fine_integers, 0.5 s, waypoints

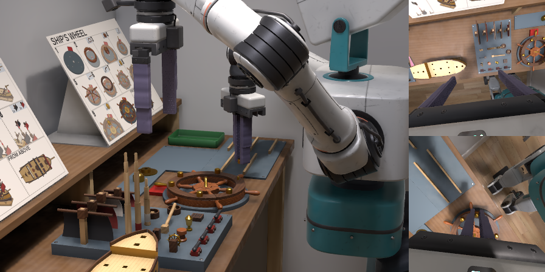R 323 -171 74, 0 -1 -100, -70 71 -1, 14. L 380 290 289, 0 0 -100, 0 -100 0, 128. Base. Camera 1 1392 584, 25 -93 -27, -97 -26 -1
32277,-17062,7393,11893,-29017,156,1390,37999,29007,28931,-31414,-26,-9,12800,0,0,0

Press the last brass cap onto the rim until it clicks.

32315,-14094,5575,11966,-29020,-38,0,37996,28926,28886,-31427,-18,4,12800,0,2,2
